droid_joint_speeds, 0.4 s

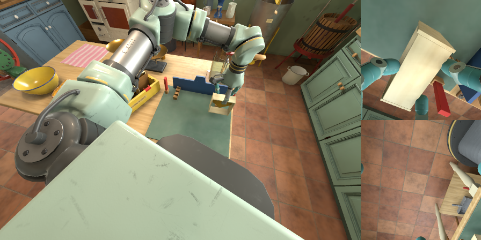R joints 128 88 -94 119 -145 165 52, 291 -461 1137, 0 0 -100, 0 100 0, 142, tips 0 -82 147, 71 41 147, -71 41 147. L joints 100 19 -107 88 -108 91 118, 530 68 961, 0 0 -100, 20 98 0, 56, tips 0 36 147, 32 -19 146, -31 -16 146. Torso joints 383. Base. Head 32 59. Camera 83 34 1401, 43 28 -86, 53 -85 0

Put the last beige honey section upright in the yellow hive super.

[0.00, 0.00, 0.00, 0.00, 0.01, -0.01, 0.01, 0.00, 0.000, 0.000, 0.000, 0.000, 0.000, 0.000, 0.000, 0.000, 0.000, 0.30, 0.45, 0.01, 0.29, 0.06, 0.23, 0.15, 0.71, 0.000, 0.000, 0.000, 0.000, 0.000, 0.000, 0.000, 0.000, 0.000, 0.000, 0.000, 0.000, 0.000, 0.00, 0.00]
